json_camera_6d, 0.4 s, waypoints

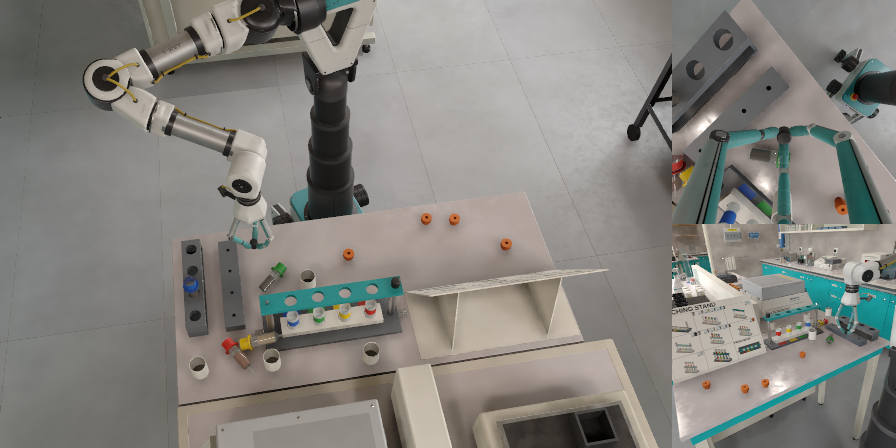R -215 51 1818, -3 57 82, 88 -37 29, 15, tips 0 -15 198, 13 7 199, -10 6 199. Base. Camera 1624, 1 -56 -83
{"arm": {"position": [-0.215, 0.051, 1.818], "rotation": [-0.473, -0.733, 0.489, 0.881, -0.375, 0.289], "gripper": 0.015, "thumb": [0.000, -0.015, 0.198], "index": [0.013, 0.007, 0.199], "middle": [-0.010, 0.006, 0.199]}, "base": [0.000, 0.000, 0.000]}

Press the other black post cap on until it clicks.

{"arm": {"position": [-0.181, 0.118, 1.669], "rotation": [-0.085, -0.819, 0.568, 0.994, -0.028, 0.109], "gripper": 0.001, "thumb": [0.000, 0.003, 0.192], "index": [-0.011, -0.007, 0.188], "middle": [0.013, -0.007, 0.188]}, "base": [0.000, 0.000, 0.000]}
